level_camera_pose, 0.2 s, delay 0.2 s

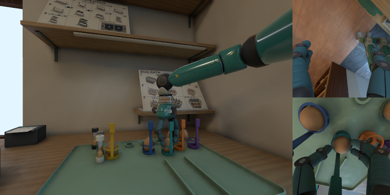R 86 171 490, 4 100 -4, 76 -1 65, 42, tips 0 -30 146, 12 29 147, -12 28 147. L -429 -12 -330, 0 100 0, 70 0 72, 126, tips 0 75 145, 12 -74 147, -12 -74 147. Base. Head -46 0. Camera 230, 0 0 100, 100 0 0
R522543372504600496576499565042t500500500i500500500m500500500 L393497168500600500570500572126t500500500i500500500m500500500 B500500500 E500500

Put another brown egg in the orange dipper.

R524532380504600497568499573047t500497500i500503500m500504500
